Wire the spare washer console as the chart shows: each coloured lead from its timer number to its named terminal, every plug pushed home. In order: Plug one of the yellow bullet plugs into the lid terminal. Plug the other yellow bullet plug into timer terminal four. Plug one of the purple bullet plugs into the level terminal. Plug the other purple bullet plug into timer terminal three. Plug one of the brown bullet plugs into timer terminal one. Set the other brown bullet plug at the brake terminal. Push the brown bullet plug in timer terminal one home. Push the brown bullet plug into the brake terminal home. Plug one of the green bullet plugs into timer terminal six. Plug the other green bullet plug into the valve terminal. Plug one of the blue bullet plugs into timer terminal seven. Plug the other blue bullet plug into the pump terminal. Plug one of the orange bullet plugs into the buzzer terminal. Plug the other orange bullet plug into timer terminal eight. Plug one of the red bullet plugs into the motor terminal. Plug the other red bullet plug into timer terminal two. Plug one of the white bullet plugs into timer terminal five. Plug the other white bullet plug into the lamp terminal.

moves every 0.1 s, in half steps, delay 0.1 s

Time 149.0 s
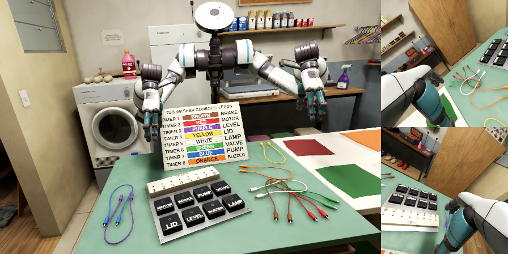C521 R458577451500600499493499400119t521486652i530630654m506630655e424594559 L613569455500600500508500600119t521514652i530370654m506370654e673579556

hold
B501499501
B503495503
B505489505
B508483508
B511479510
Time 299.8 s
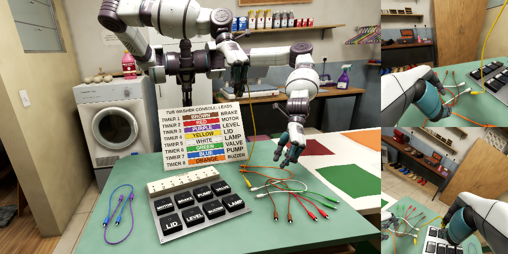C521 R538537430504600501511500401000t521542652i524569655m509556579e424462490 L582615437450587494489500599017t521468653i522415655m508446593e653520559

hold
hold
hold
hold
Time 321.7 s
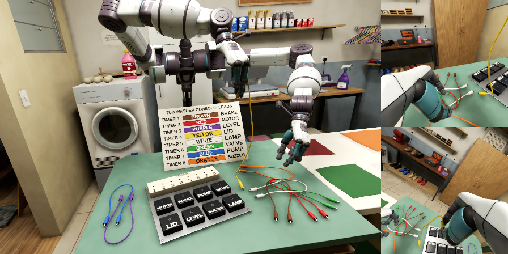C521 R538537430504600501511500401000t522543652i526569656m509556579e424462490 L585612435450587495489500599019t521470653i523414655m509446593e653521560

hold
hold
hold
hold
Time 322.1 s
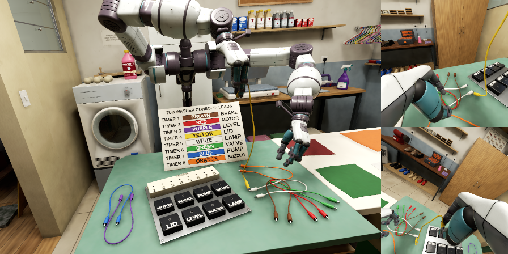C521 R538537430504600501511500401000t522543652i526569656m509556579e424462490 L585612435450587495489500599019t521470653i523414655m509446593e653521560

hold
hold
hold
hold
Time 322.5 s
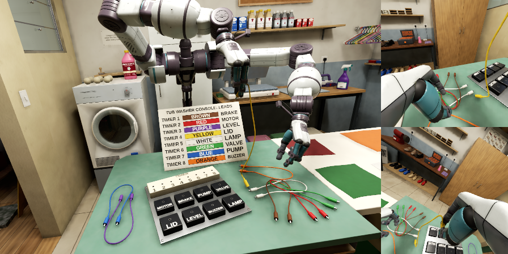C521 R538537430504600501511500401000t522543652i526569656m509556579e424462490 L585612435450587495489500599019t521470653i523414655m509446593e653521560

hold
hold
hold
hold
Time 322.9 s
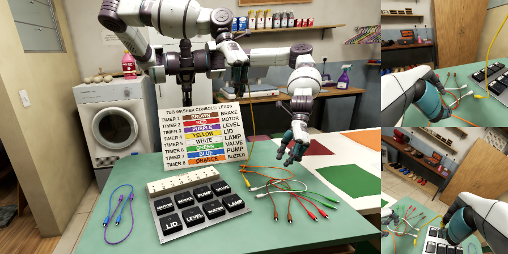C521 R538537430504600501511500401000t522543652i526569656m509556579e424462490 L585612435450587495489500599019t521470653i523414655m509446593e653521560

hold
hold
hold
hold
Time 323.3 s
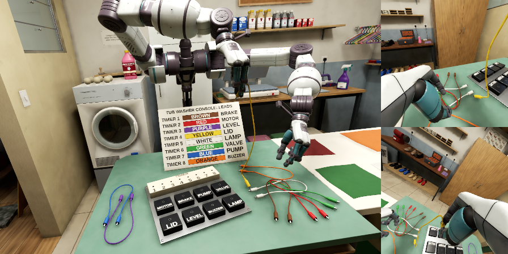C521 R538537430504600501511500401000t522543652i526569656m509556579e424462490 L585612435450587495489500599019t521470653i523414655m509446593e653521560

hold
hold
hold
R500496500
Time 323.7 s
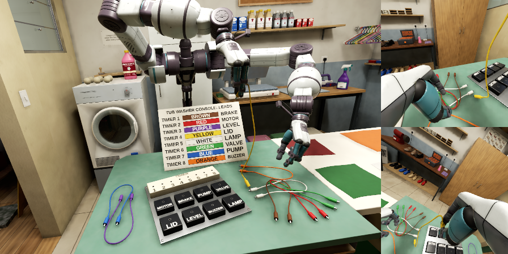C521 R538537430504600501511500401000t522543652i526569656m509556579e424462490 L585612435450587495489500599019t521470653i523414655m509446593e653521560

R500492500
R500490502498504500500
R502490504498508500500
R504494506500514500500
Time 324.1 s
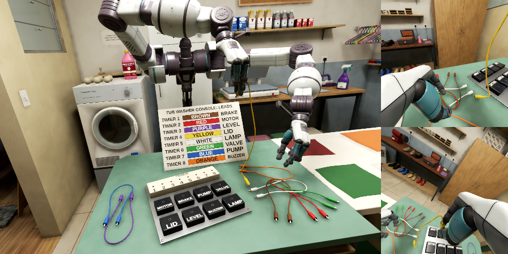C521 R538536430504600500509500400000t522543652i526569656m509556579e424461491 L585612435450587495489500599019t521470653i523414655m509446593e653521560

R504498508500520498500e522484507
R505500510500526498500e530480510 L502502500
R507498512500534498500
R511500515500542498500
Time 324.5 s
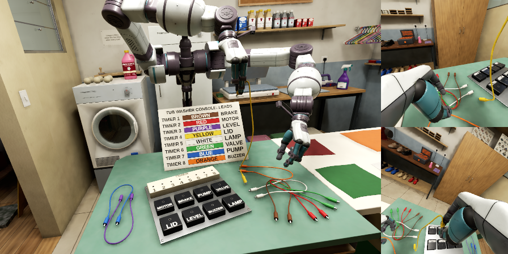C521 R540535432506600499488500401000t522543652i526569656m509556579e430458492 L585612435450587495489500599019t521470653i523414655m509446593e653521560

R513498515500548498500
R517500517500554498500e569482512
R519500517500558498500e577486512
R521498515502562498500e580494510
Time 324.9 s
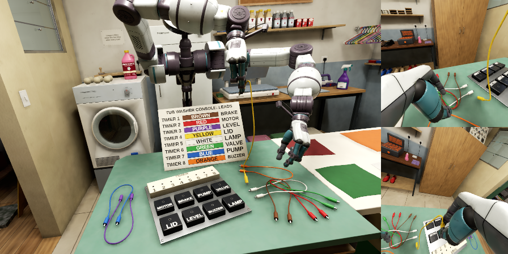C521 R542535435508600497456501410000t522543652i526569656m509556579e440456494 L585612435450587495489500599019t521470653i523414655m509446593e653521560

R519502513504564498500e580508504
R522500509504562498500e578510506
R522504507504560496500e568530494
R520500505502556496500e551552479
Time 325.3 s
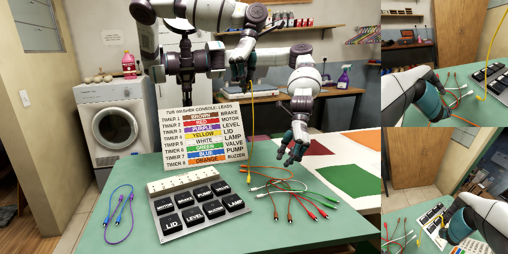C521 R547535437510599495420505440000t522543652i526569656m509556579e456456495 L585612435450587495489500599019t521470653i523414655m509446593e653521560

R516502503504552498500e540572468
R514502501504544498500e534568472
R512502499504538498500e529556480
R508502500504530498500e523550483
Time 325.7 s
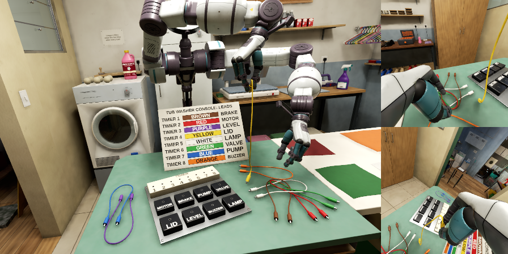C521 R550535438511599494404509472000t522543652i526569656m509556579e465468490 L585612435451587495489500599019t521470653i523414655m509446593e653521560

R508500500502522498500e515544485
R506504500500516500500e513532491
R502510498500510500500
R500512498502506500500
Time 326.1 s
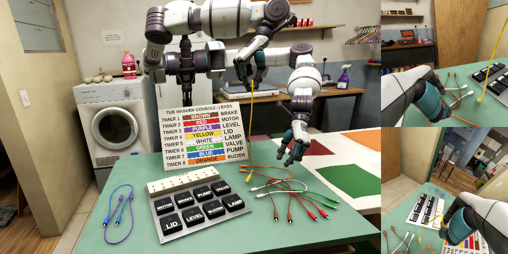C521 R552536438511599493401510488000t522543652i526569656m509556579e468477487 L585612435450587494489500599019t521470653i523414655m509446593e653521560

R500510498
R500508500
R500508500
Rt504518494i502479491
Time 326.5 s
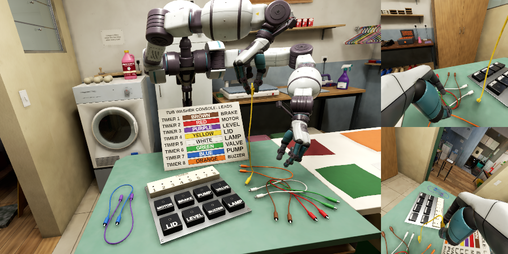C521 R552538438511599494401510490000t522543652i526569656m509556579e469479486 L585612435450587495489500599019t521470653i523414655m509446593e653521560

hold
hold
Ri503481492
hold
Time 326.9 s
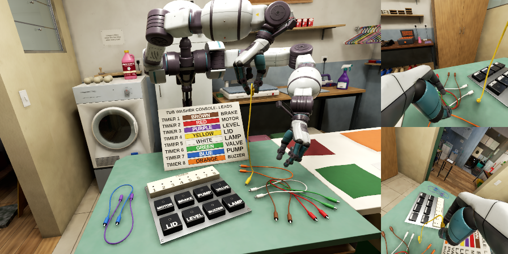C521 R552538438511599494401510490000t523542653i524569655m509556579e469479486 L585612435450587495489500599019t521470653i523414655m509446593e653521560

Ri503480492
Rt503515495i503483493
Rt502509497i502489496m500500499
Rt501507498i501491497
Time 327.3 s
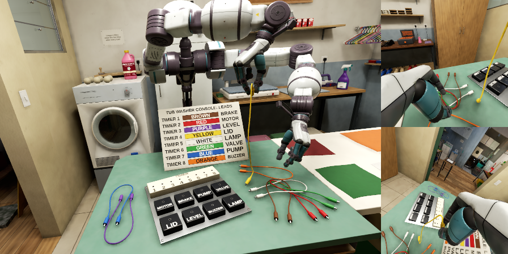C521 R552538438511599494401510490001t524541653i524569655m509556579e469479486 L585612435450587495489500599019t521470653i523414655m509446593e653521560

Rt501508498
hold
hold
hold
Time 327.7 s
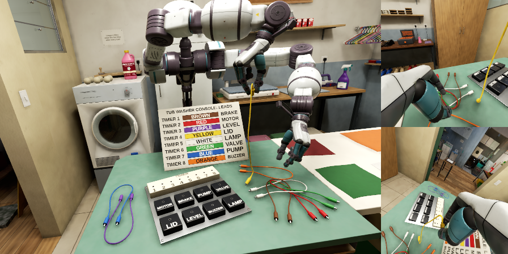C521 R552538438511599494401510490001t524541653i524569655m509556578e469479486 L585612435450587495489500599019t521470653i523414655m509446593e653521560

hold
hold
hold
Rt500509498m500500501
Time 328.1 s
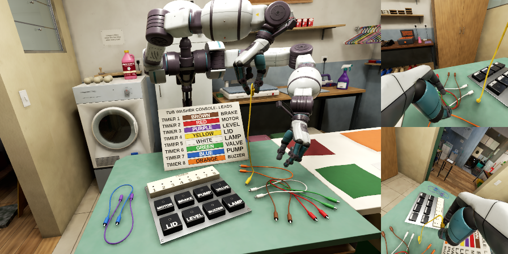C521 R552538438511599494401510490001t524541653i524569655m509556578e469479486 L585612435450587495489500599019t521470653i523414655m509446593e653521560

hold
hold
hold
hold
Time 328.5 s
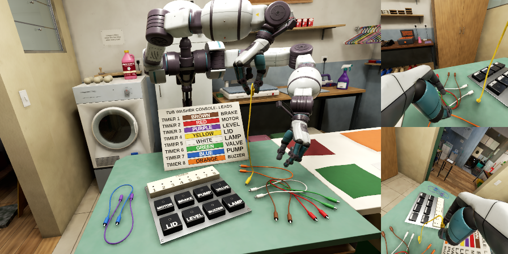C521 R552538438511599494401510490001t523541653i524569655m509556579e469479486 L585612435450587495489500599019t521470653i523414655m509446593e653521560

hold
hold
hold
hold
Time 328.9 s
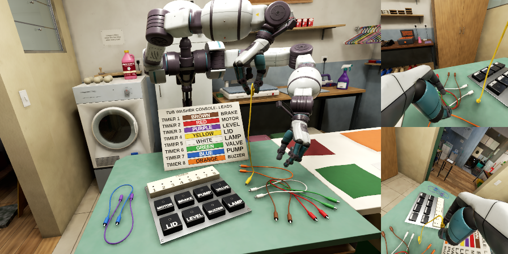C521 R552538438511599494401510490001t523541653i524569655m509556579e469479486 L585612435450587495489500599019t521470653i523414655m509446593e653521560

Rt499509497
hold
hold
hold
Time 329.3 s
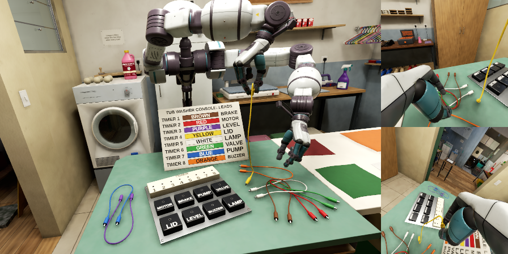C521 R552538438511599494401510490001t521541653i524569655m509556579e469479486 L585612435450587495489500599019t521470653i523414655m509446593e653521560

hold
hold
hold
hold
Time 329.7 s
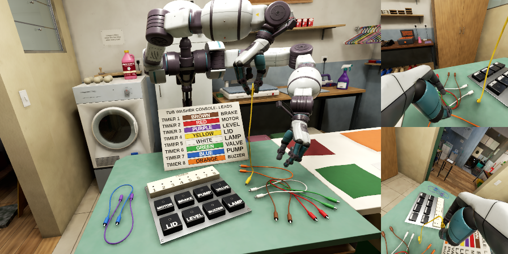C521 R552538438511599494401510490001t521541653i524569655m509556579e469479486 L585612435450587495489500599019t521470653i523414655m509446593e653521560

hold
hold
L492506500498496506500t500499500
L482512501493492512500i500501500
L478516503491492516500
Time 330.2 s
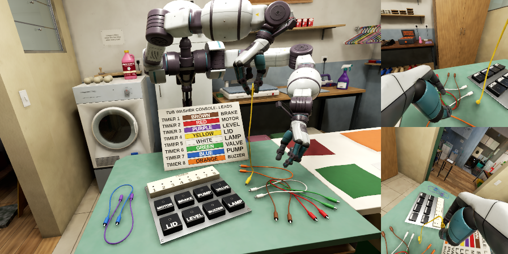C521 R552538438511599494401510490001t521541653i524569655m509556579e469479486 L583613435448585492487501599019t521469653i523414655m509446593e653522560

L478514503491492518500
L478514503491490518500e503532512
L476516503491490518500e503546516
L476516503491492518500e503562522
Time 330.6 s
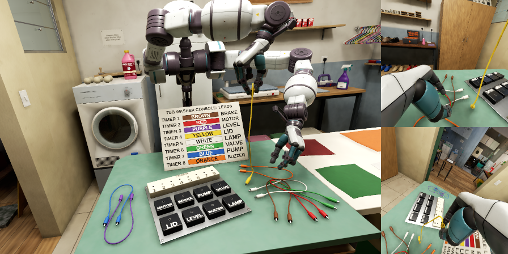C521 R552538438511599494401510490001t521541653i524569655m509556579e469479486 L577616435438576482479506598018t522469653i523415655m509446593e654530563

L478518503491492516500e501570524
L480516503491492514500e499572526
L480514501491492514500e496574528
R500500502 L480514501491492514500e493574528
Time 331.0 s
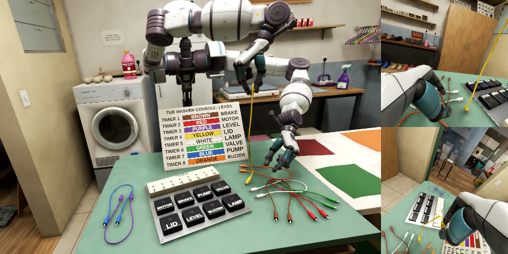C521 R552538438511599494401510490001t521541653i524569655m509556579e469479486 L573618435432569476474508596018t522469653i523415655m509446593e654540566

L478514501491492512500e491576528
R500500500 L480514501491492512500e487576527
L480518503491492514500e485578527
L478514499491492514500
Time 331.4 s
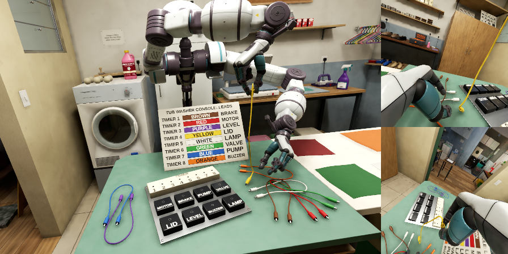C521 R552538438511599494401510490001t521541653i524569655m509556579e469480486 L568621435428562468468511594018t522469653i523415655m509446593e652555571

L468524500491492514500
L456526496487492513500e458606528
L452532497489490513500e451606523
L460526494493494510500e459578512
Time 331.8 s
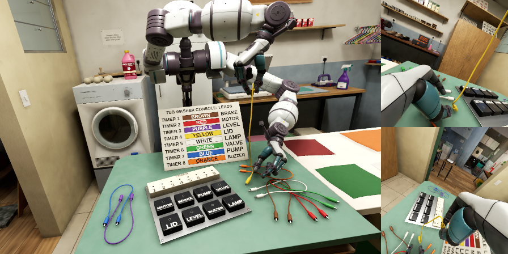C521 R552538438511599494401510490001t521541653i524569655m509556579e469479486 L560625434425552460462515591018t522469653i523415655m509446593e646573576

L470520494e472548500
L480510493e482524497
L488510497e490514497
L496504498498498500500e496506500
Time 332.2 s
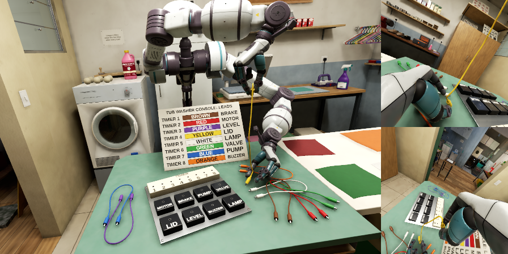C521 R552538438511599494401510490001t521541653i524569655m509556579e469479486 L555628433424549458459515590018t522469653i523415655m509446593e640585577

Le498502500
hold
hold
hold
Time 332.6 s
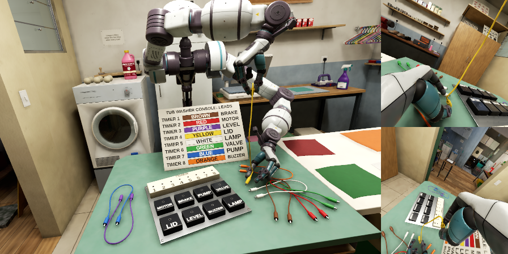C521 R552538438511599494401510490001t521541653i524569655m509556579e469479486 L554629433424549457459516590018t522469653i523415655m509446593e639585577

hold
hold
hold
hold
L494500500
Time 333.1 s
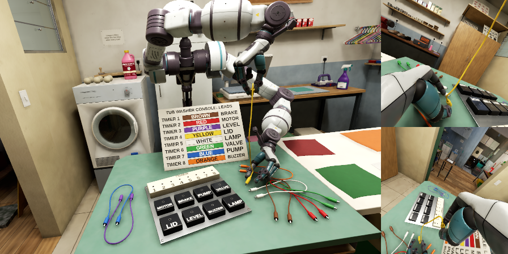C521 R552538438511599494401510490001t521541653i524569655m509556579e469479486 L554629433424549457459516590018t522469653i523415655m509446593e639585577

L488504497
L484506497502498500500
L486504497
hold
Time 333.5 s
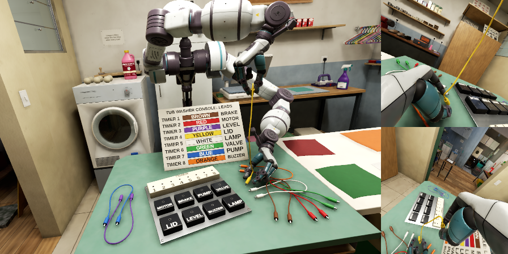C521 R552538438511599494401510490001t521541653i524569655m509556579e469479486 L552629433424549456458515590018t522469653i523415655m509446593e638586576

hold
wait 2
L500502500
hold
hold
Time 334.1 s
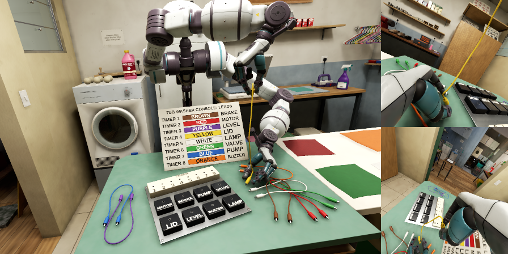C521 R552538438511599494401510490001t521541653i524569655m509556579e469479486 L551630432425549456458515589018t522469653i523415655m509446593e638587576

Lt500497500i500502500
Lt500495500i501505500
Lt500495500
Lt500495500i501505500
Lt500496500i500505500
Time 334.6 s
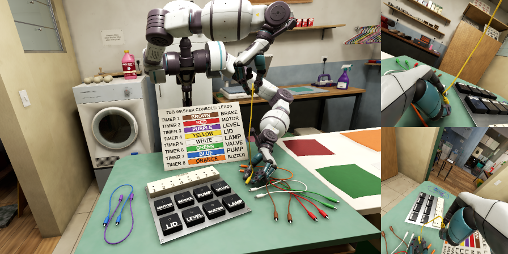C521 R552538438511599494401510490001t521541653i524569655m509556579e469479486 L551630432425549456458515589012t522465653i523419655m509446593e638587576

Lt500496500i500505500
Lt499496500i500505500
Lt500495500i501505500
Lt500495500i501505500
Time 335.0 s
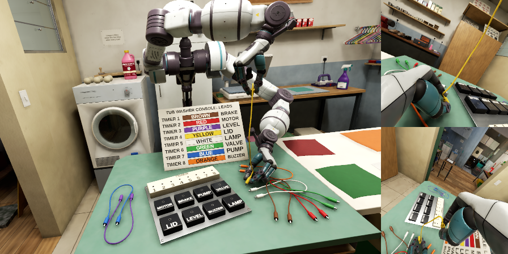C521 R552538438511599494401510490001t521541653i524569655m509556579e469479486 L551630432425549456458515589004t522460653i524425655m509446593e638587576

Lt500495500i501505500
Lt501493498i501507498m500500499
Lt501486495i502514495m500501496
Lt502480492i503520491
